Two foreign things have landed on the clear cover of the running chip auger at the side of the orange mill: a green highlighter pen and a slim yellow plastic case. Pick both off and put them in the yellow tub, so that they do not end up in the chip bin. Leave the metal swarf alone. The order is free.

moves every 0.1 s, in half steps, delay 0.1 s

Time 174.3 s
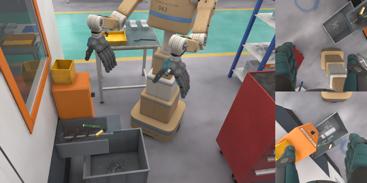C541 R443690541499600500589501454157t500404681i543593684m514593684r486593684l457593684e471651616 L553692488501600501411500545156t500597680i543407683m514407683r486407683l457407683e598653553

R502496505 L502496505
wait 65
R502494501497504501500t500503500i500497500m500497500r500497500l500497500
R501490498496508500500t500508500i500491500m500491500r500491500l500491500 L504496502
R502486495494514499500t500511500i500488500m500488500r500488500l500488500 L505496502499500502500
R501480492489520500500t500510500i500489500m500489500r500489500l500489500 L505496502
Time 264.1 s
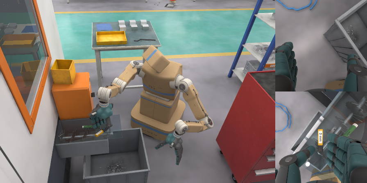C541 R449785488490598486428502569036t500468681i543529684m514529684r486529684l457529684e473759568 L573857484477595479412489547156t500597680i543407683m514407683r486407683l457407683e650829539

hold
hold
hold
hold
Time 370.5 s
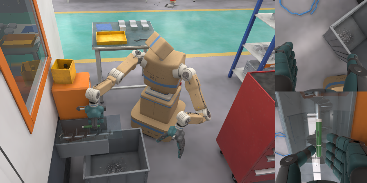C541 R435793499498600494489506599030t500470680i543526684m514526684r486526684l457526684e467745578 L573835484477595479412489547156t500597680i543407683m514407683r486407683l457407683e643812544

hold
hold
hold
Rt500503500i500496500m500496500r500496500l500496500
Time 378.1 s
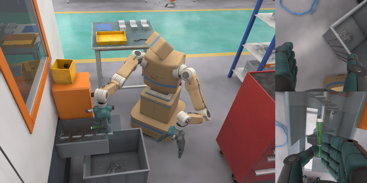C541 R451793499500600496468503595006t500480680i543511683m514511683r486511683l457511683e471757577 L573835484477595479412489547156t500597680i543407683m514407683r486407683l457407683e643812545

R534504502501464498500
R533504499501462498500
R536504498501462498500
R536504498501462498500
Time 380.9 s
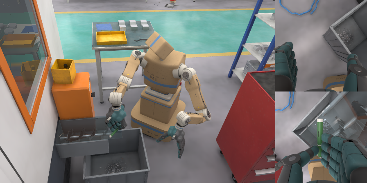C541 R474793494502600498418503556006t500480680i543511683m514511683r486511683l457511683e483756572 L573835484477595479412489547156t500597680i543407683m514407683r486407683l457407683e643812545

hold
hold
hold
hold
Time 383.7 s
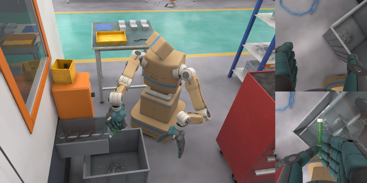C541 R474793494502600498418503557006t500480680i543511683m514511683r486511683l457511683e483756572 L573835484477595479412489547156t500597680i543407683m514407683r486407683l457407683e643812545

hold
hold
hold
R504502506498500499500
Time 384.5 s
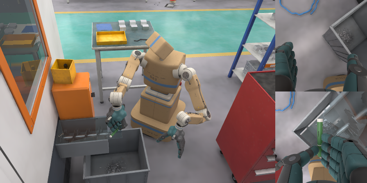C541 R475793494502600497418503556006t500479680i543511683m514511683r486511683l457511683e483758573 L573835484477595479412489547156t500597680i543407683m514407683r486407683l457407683e643812545

Rt500498500i500503500m500503500r500503500l500503500
Rt500497500i500503500m500503500r500503500l500503500
Rt500496500i500503500m500503500r500504500l500503500
hold
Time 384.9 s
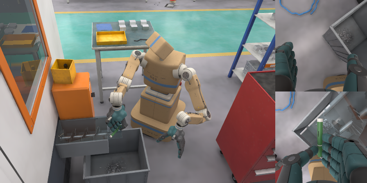C541 R475793494502600497418503556012t500477680i543514683m514514683r486514683l457514683e483759573 L573835484477595479412489547156t500597680i543407683m514407683r486407683l457407683e643812544

Rt500497500i500502500r500502500
Rt500499500i500503500m500503500r500503500l500503500
Rt500501500i500504500m500504500r500504500l500504500
R503498503t500502500i500504500m500504500r500504500l500504500
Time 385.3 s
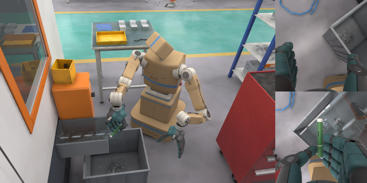C541 R475793494502600497418503556017t500474680i543516683m514516683r486516683l457516683e483759573 L573835484477595479412489547156t500597680i543407683m514407683r486407683l457407683e643812544

R507500503499500502500
R512498503
R514498502
R514498502
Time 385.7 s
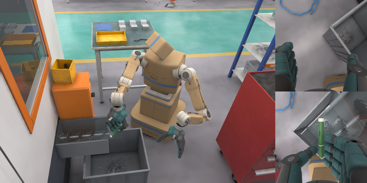C541 R477793493501600497418503557019t500476680i543520683m514520683r486520683l457520683e485758572 L573835484477595479412489547156t500597680i543407683m514407683r486407683l457407683e643812544

R514498504
R509498504499500502500
R505498504502500505500
R504498506504500511500
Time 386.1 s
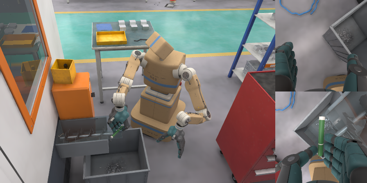C541 R479794493500600497418501557019t500476680i543520683m514520683r486520683l457520683e487758572 L573835484477595479412489547156t500597680i543407683m514407683r486407683l457407683e643812544

R505500509506500516500
R505502509507500518500
R503500508507500518500
R503500508505500513500
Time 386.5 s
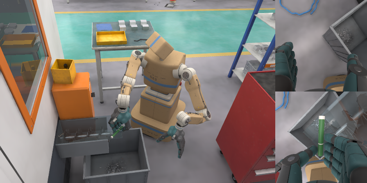C541 R480794493488599503418489556019t500476680i543520683m514520683r486520683l457520683e493754570 L573835484477595479412489547156t500597680i543407683m514407683r486407683l457407683e643812544

R500498509502502510500
R500498511502502505500
hold
hold
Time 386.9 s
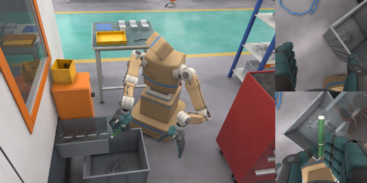C541 R480794493482598506420482557019t500476680i543520683m514520683r486520683l457520683e495750570 L573835484477595479412489547156t500597680i543407683m514407683r486407683l457407683e643812544

hold
hold
hold
hold
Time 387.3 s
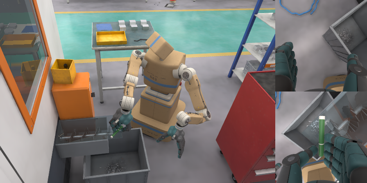C541 R480794493482598506420482557019t500476680i543520683m514520683r486520683l457520683e495750570 L573835484477595479412489547156t500597680i543407683m514407683r486407683l457407683e643812544

R500500511
hold
R500500511
R501500512
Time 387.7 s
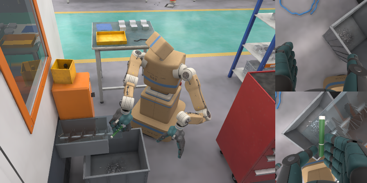C541 R480795493482598506420482557019t500476680i543520683m514520683r486520683l457520683e495750570 L573835484477595479412489547156t500597680i543407683m514407683r486407683l457407683e643812544

R502502510
R500498511
hold
hold
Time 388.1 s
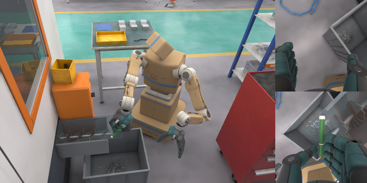C541 R480795493482598506420482557019t500476680i543520683m514520683r486520683l457520683e495751570 L573835484477595479412489547156t500597680i543407683m514407683r486407683l457407683e643812544

hold
hold
Rr500501500
Rr500501500
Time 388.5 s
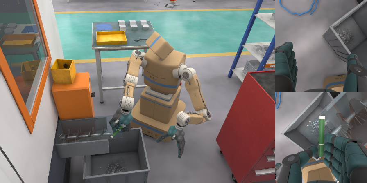C541 R480795493482598506420482557019t500476680i543520683m514520683r486520683l457520683e495751570 L573835484477595479412489547156t500597680i543407683m514407683r486407683l457407683e643812544

Rt500504500i500496500m500496500r500496500l500496500
hold
hold
Rt500499500i500496500m500496500r500496500l500496500
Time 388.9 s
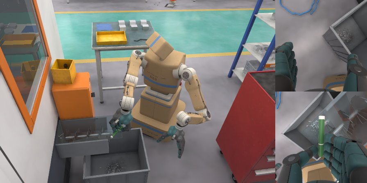C541 R480794493482598506420482557014t500478680i543518683m514518683r486518683l457518683e495751570 L573835484477595479412489547156t500597680i543407683m514407683r486407683l457407683e643812544

Rt500499500i500495500m500501500r500501500l500495500
hold
Ri500495500l500495500
hold
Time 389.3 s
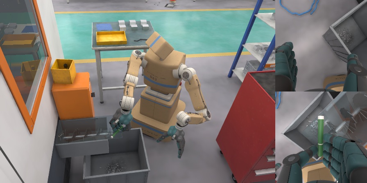C541 R480794493482598506420482557014t500477680i543517684m514517684r486517684l457517684e495750570 L573835484477595479412489547156t500597680i543407683m514407683r486407683l457407683e643812544

hold
hold
Rl500495500
Ri500495500
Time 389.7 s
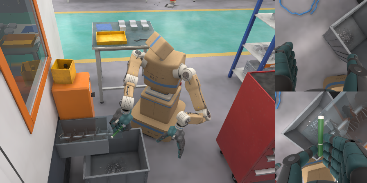C541 R480794493482598506420482557014t500476680i543516684m514516684r486516684l457516684e495750570 L573835484477595479412489547156t500597680i543407683m514407683r486407683l457407683e643812544

Rt500502500i500499500m500499500r500499500l500499500
Rt500505498i500498499m500498499r500498499l500498499
Rt500509497i500496499m500496499r500496499l500496499
hold
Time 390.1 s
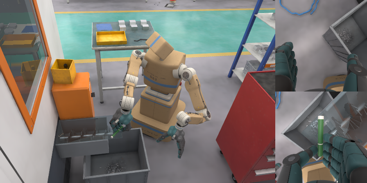C541 R480794493482598506420482557014t500477680i543516684m514516684r486516684l457516684e495750570 L573835484477595479412489547156t500597680i543407683m514407683r486407683l457407683e643812544

Rl500496499
Ri500496498m500496498r500496498
hold
hold
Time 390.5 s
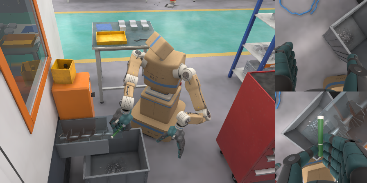C541 R480794493482598506420482557012t500478680i543516684m514516684r486516684l457516684e495750570 L573835484477595479412489547156t500597680i543407683m514407683r486407683l457407683e643812544

hold
hold
hold
hold
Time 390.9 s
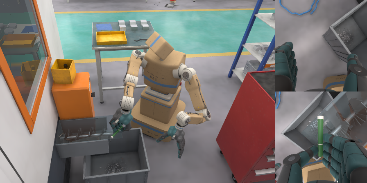C541 R480794493482598506420482557012t500478680i543515683m514515683r486515683l457515683e495750570 L573835484477595479412489547156t500597680i543407683m514407683r486407683l457407683e643812544

hold
hold
hold
hold
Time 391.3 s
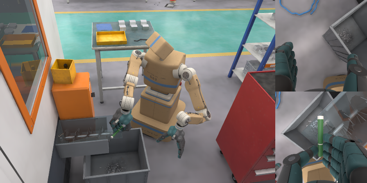C541 R480794493482598506420482557012t500478680i543515683m514515683r486515683l457515683e495750570 L573835484477595479412489547156t500597680i543407683m514407683r486407683l457407683e643812544

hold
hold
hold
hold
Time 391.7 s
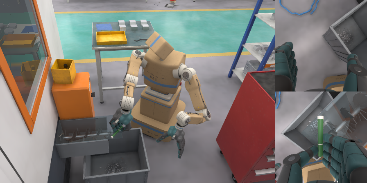C541 R480794493482598506420482557012t500478680i543515683m514515683r486515683l457515683e495750570 L573835484477595479412489547156t500597680i543407683m514407683r486407683l457407683e643812544

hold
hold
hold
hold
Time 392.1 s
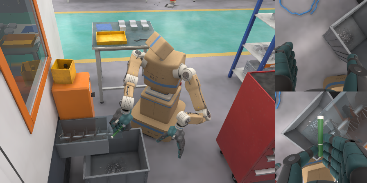C541 R480794493482598506420482557012t500478680i543515683m514515683r486515683l457515683e495750570 L573835484477595479412489547156t500597680i543407683m514407683r486407683l457407683e643812544

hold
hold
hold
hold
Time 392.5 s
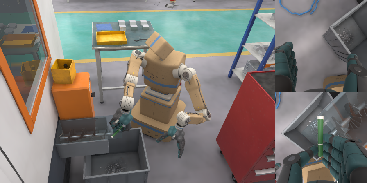C541 R480794493482598506420482557012t500478680i543515683m514515683r486515683l457515683e495750570 L573835484477595479412489547156t500597680i543407683m514407683r486407683l457407683e643812544

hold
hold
R500498509
R500496509496498498500
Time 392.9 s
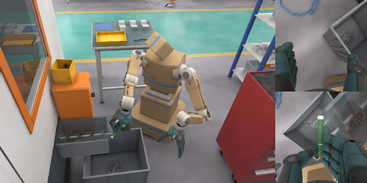C541 R480794493482598506420482557012t500478680i543515683m514515683r486515683l457515683e495750570 L573835484477595479412489547156t500597680i543407683m514407683r486407683l457407683e643812544

R500492511495498498500
R498490510495500496500
R497486507493500495500
R495484507493500495500
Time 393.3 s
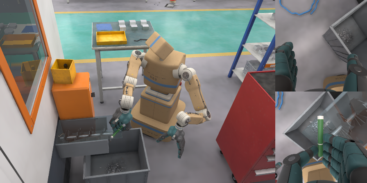C541 R480794493484599503419485556012t500478680i543515683m514515683r486515683l457515683e493755570 L573835484477595479412489547156t500597680i543407683m514407683r486407683l457407683e643812544

R489488506494500493500
R481488503494500493500
R476490505496500494500
R475492507496500494500
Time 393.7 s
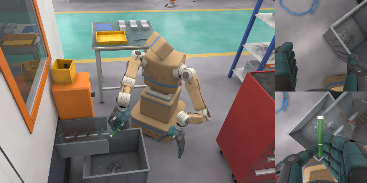C541 R476791493489599498418492557012t500478680i543515683m514515683r486515683l457515683e488756571 L573835484477595479412489547156t500597680i543407683m514407683r486407683l457407683e643812544

R477494507495498496500
R483496508496498498500
R490496507
hold
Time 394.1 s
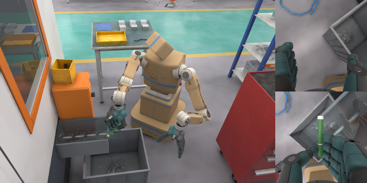C541 R472790493491600496418495556012t500478680i543515683m514515683r486515683l457515683e485757572 L573835484477595479412489547156t500597680i543407683m514407683r486407683l457407683e643812544

hold
hold
hold
hold
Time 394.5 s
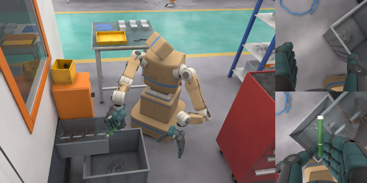C541 R472790493491600496418495556012t500478680i543515683m514515683r486515683l457515683e485757572 L573835484477595479412489547156t500597680i543407683m514407683r486407683l457407683e643812545

hold
hold
hold
hold
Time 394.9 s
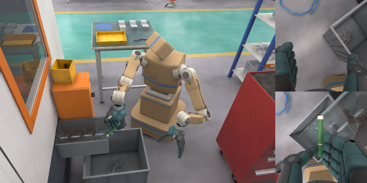C541 R472790493491600496418495556012t500478680i543515683m514515683r486515683l457515683e485757572 L573835484477595479412489547156t500597680i543407683m514407683r486407683l457407683e643812544

hold
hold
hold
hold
